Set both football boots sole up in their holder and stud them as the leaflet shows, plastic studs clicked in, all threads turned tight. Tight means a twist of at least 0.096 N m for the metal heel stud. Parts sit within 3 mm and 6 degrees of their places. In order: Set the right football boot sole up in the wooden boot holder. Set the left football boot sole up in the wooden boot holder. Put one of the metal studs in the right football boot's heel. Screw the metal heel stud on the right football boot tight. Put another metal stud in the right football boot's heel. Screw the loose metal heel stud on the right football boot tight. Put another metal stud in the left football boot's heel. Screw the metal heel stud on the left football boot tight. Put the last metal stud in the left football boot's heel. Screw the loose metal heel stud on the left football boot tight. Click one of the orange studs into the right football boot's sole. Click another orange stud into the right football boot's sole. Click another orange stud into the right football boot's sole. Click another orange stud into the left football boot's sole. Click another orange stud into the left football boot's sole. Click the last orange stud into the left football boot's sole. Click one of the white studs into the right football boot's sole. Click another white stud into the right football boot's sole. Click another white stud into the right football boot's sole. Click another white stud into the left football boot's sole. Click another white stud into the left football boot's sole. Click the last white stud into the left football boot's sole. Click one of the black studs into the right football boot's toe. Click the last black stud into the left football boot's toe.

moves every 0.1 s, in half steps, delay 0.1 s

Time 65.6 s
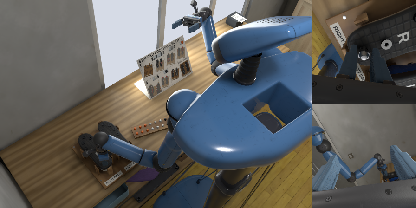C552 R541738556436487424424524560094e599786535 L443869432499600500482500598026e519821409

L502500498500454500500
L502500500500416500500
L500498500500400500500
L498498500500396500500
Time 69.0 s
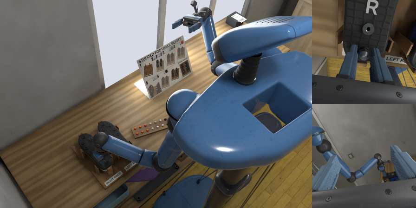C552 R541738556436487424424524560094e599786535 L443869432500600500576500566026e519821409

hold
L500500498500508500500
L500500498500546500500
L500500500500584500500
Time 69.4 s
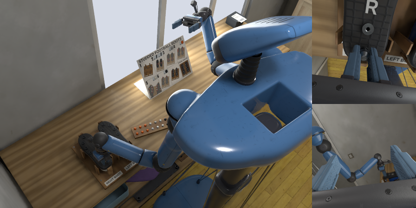C552 R541738556436487424424524560094e599786535 L443869432500600500577500564018e519821409

L500500500500600500500
L500500500500604500500
L500500500500604500500
L500500500500604500500
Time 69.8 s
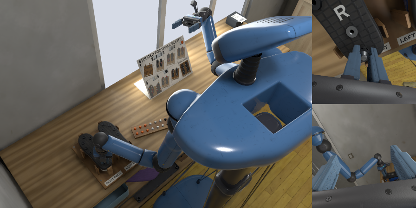C552 R541738556436487424424524560094e599786535 L443869432500600500600500497018e519821409

L500498500500606500500
L500498500500606500500
L500500500500604500500
L500500500500604500500
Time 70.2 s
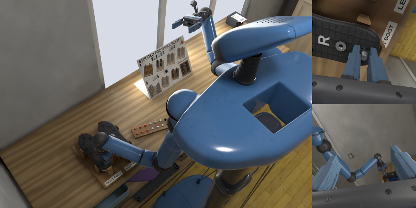C552 R541738556436487424424524560094e599786535 L443869432500600500567500426018e519821409

L500498500500604500500
L500498500500604498500
L500498500500604498500
L500500500500604500500
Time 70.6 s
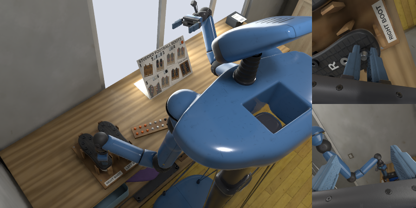C552 R541738556436487424424524560094e599786535 L443869432500600500493500400018e519821409

L500500500500606500500
L500498500500606500500
L500498500500604500500
L500500500500604500500
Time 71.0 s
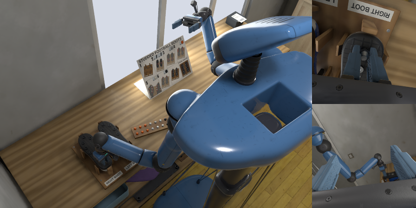C552 R541738556436487424424524560094e599786535 L443869432500600500423500436018e519821409

L500500500500604500500
L500500500500604500500
L500498500500604500500
L502498500500606500500
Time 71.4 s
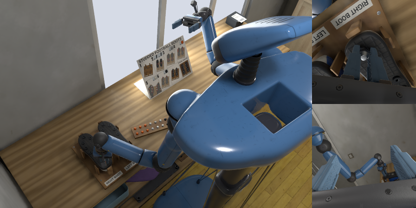C552 R541738556436487424424524560094e599786535 L443869432500600500401500510018e519821409

L502500500500606500500
L500500500500604500500
L500498498500604500500
L500498498500598500500
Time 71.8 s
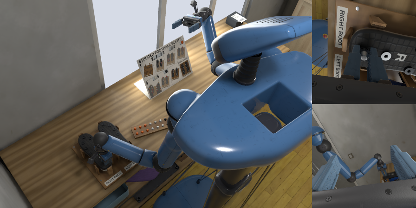C552 R541738556436487424424524560094e599786535 L443869432500600500439500579018e519821409

L500498500500560500500
L500498500500520500500
hold
hold
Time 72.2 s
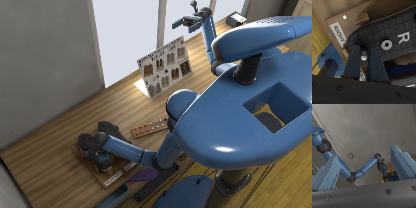C552 R541738556436487424424524560094e599786535 L443869432500600500481500598018e519821409

L500500500500500500510
L500500500500500500509
hold
hold
L500500500500492500500
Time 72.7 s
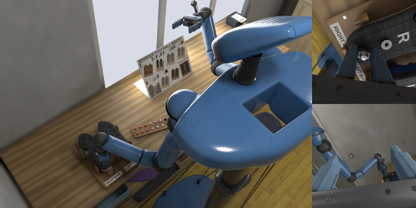C552 R541738556436487424424524560094e599786535 L443869432500600500482500598028e519821409

L500498500500454500500
L500498500500416500500
L500500500500400500500
L500500500500396500500
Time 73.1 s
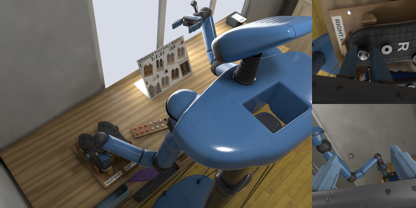C552 R541738556436487424424524560094e599786535 L443869432500600500450500587027e519821409

L500500500500394500500
L500500498500394500500
L502500498500396500500
L502498500500396500500
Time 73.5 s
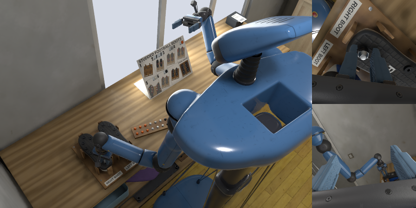C552 R541738556436487424424524560094e599786535 L443869432500600500403500523027e519821409

L500498500500396500500
L500500500500396500500
L500500500500396500500
L500500500500396500500
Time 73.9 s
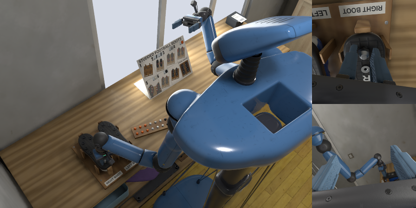C552 R541738556436487424424524560094e599786535 L443869432500600500416500446027e519821409

L500500500500396500500
L500500500500396500500
L500498500500396500500
L500498500500396500500
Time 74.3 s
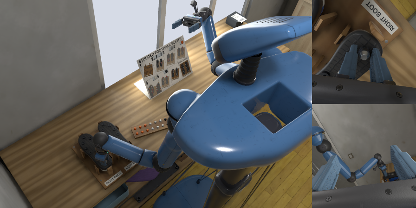C552 R541738556436487424424524560094e599786535 L443869432500600500480500402027e519821409

L500500500500394500500
L500500500500394500500
L500500500500396500500
L500500498500396500500
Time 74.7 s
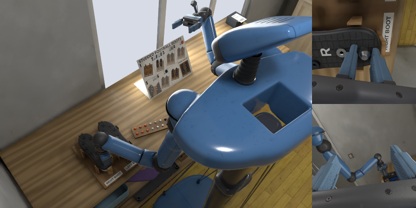C552 R541738556436487424424524560094e599786535 L443869432500600500557500418027e519821409

L502500498500396500500
L502498500500396500500
L500498500500396500500
L500500500500396502500
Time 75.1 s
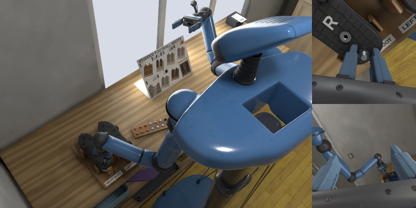C552 R541738556436487424424524560094e599786535 L443869432501600500599499484027e519821409

L500500500500396502500
L500500500500404500500
L500498500500440500500
hold
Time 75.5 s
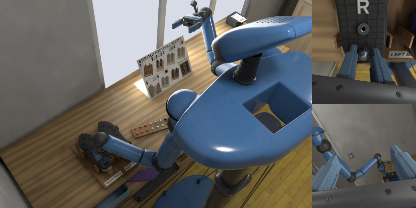C552 R541738556436487424424524560094e599786535 L443869432500600500581500558027e519821409

L500500500500498500500
L500500500500500500486
hold
hold
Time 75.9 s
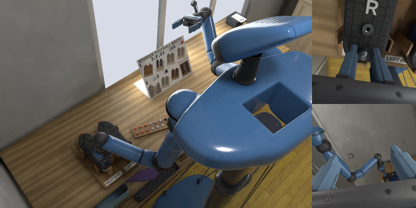C552 R541738556436487424424524560094e599786535 L443869432500600500576500565027e519821409

hold
hold
hold
L500500498500508500500
L500500498500544500500
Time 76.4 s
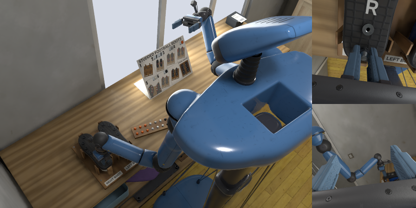C552 R541738556436487424424524560094e599786535 L443869432500600500576500565018e519821409

L500500500500584500500
L500500500500602500500
L500500500502604500500
L500500500502604500500
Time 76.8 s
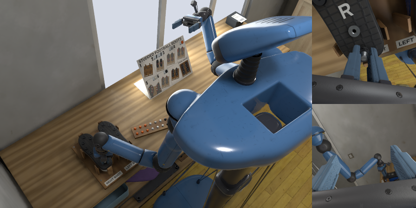C552 R541738556436487424424524560094e599786535 L443869432500600500600500507018e519821409

L500500500500604500500
L498500500500604500500
L498500500500604500500
L500500500500604500500
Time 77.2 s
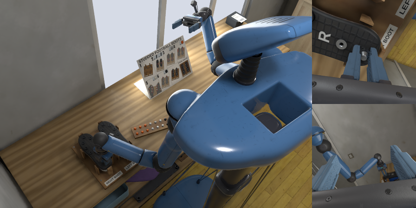C552 R541738556436487424424524560094e599786535 L443869432500600500575500433018e519821409

L500500500500606500500
L500500500500606500500
L500500500500604500500
L500500500500604500500
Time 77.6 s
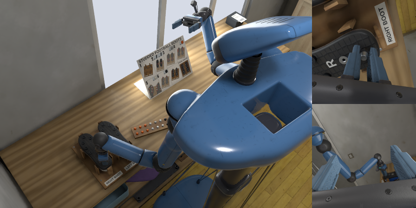C552 R541738556436487424424524560094e599786535 L443869432500600500503500400018e519821409

L500500500500604500500
L500500502500604500500
L500500502500606500500
L500498500500606500500
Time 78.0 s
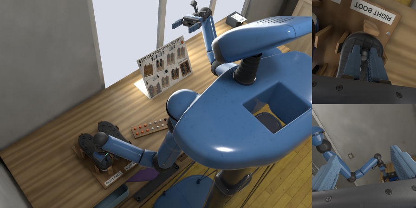C552 R541738556436487424424524560094e599786535 L443869432500600500430500428018e519821409

L500498500500604500500
L500500500500604500500
L500500500500604500500
L500498500500604500500
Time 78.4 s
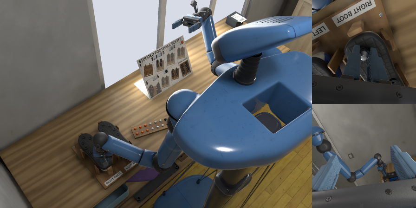C552 R541738556436487424424524560094e599786535 L443869432500600500400500501018e519821409

L500498500500606500500
L500500500500606500500
L500500500500604500500
L500498500500604500500
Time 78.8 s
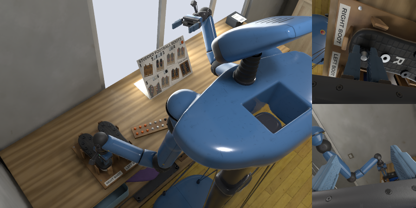C552 R541738556436487424424524560094e599786535 L443869432500600500431500573018e519821409

L502498498500598500500
L502498498500560500500
L500500500500520500500
hold
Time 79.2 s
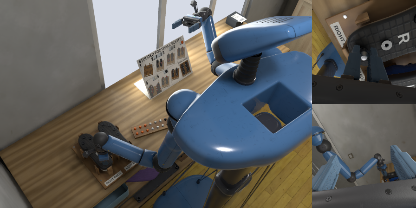C552 R541738556436487424424524560094e599786535 L443869432500600500481500598018e519821409

L500498500
L500498500500500500510
L500498500500500500509
hold
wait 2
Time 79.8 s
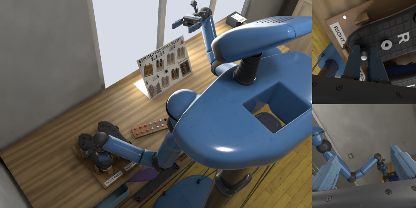C552 R541738556436487424424524560094e599786535 L443869432500600500482500598023e519821409

hold
L500500500500492500500
L500500500500454500500
L500500500500416500500
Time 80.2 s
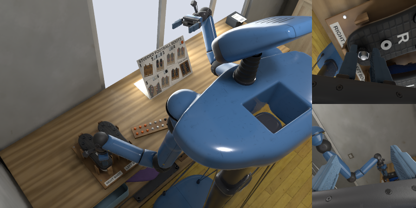C552 R541738556436487424424524560094e599786535 L443869432500600500479500598027e519821409

L500500498500400500500
L500500498500396500500
L502500500500396500500
L502500500500396500500
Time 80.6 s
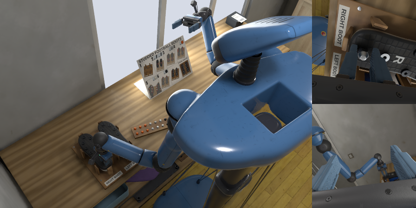C552 R541738556436487424424524560094e599786535 L443869432500600500420500560027e519821409

L500500500500396500500
L500498500500394500500
L500498500500394500500
L500500500500396500500
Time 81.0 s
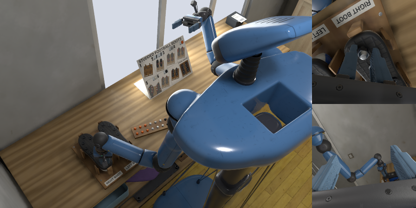C552 R541738556436487424424524560094e599786535 L443869432500600500401500484027e519821409

L500500500500396500500
L500500500500396500500
L500500500500396500500
L500500498500396500500
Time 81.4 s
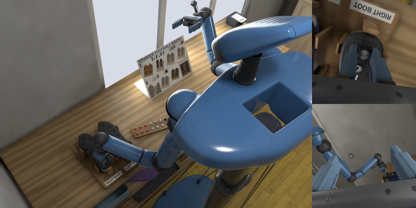C552 R541738556436487424424524560094e599786535 L443869432500600500443500418027e519821409

L500498498500396500500
L500498500500396500500
L500500500500396500500
L500500500500396500500
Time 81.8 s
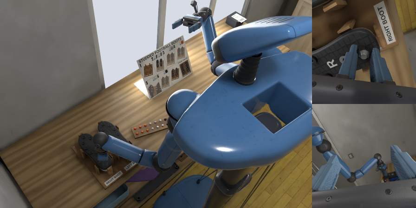C552 R541738556436487424424524560094e599786535 L443869432500600500520500402027e519821409

L500500500500394500500
L500500500500396500500
L502498500500396500500
L502498500500396500500
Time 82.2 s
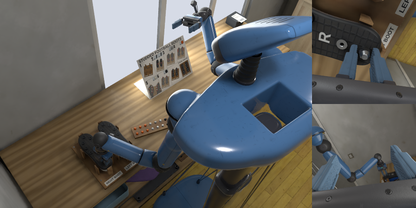C552 R541738556436487424424524560094e599786535 L443869432500600500585500447027e519821409

L500500500500396500500
L500500500500396500500
L500500500500394502500
L500500498500402502500
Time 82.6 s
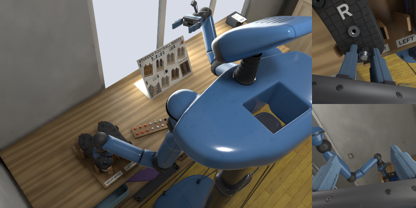C552 R541738556436487424424524560094e599786535 L443869432500600500597500524027e519821409

L500498500500440500500
L500498500
L500500500500498500500
L500500500500500500486
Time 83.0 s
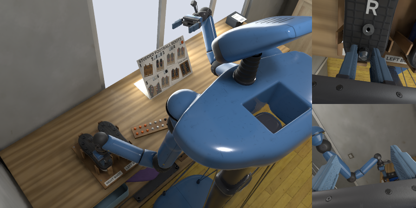C552 R541738556436487424424524560094e599786535 L443869432500600500576500565027e519821409

hold
hold
hold
L500500498500508500500
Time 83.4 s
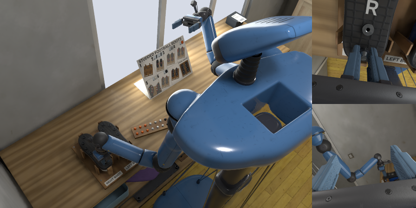C552 R541738556436487424424524560094e599786535 L443869432500600500575500566018e519821409

L500500498500544500500
L500500500500584500500
L500500500500602500500
L500500500500604500500
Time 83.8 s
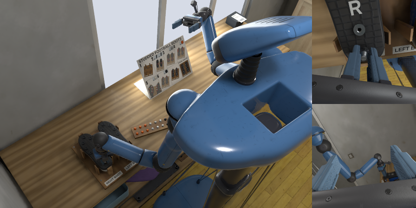C552 R541738556436487424424524560094e599786535 L443869432500600500596500527018e519821409

L500500500500602500500
L500500500500602500500
L500500500500604498500
L500500500500604498500
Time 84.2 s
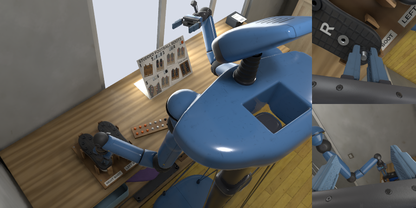C552 R541738556436487424424524560094e599786535 L443869432500600500587500450018e519821409

L498500500500604500500
L500500500500604500500
L500500500500604500500
L500500500500604500500
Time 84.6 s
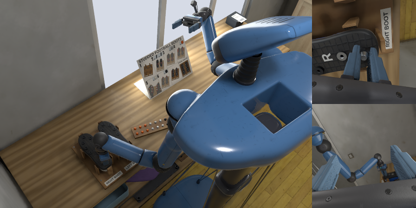C552 R541738556436487424424524560094e599786535 L443869432500600500525500403018e519821409

L500500500500604500500
L500498500500604500500
L500498500500604500500
L500500502500604500500
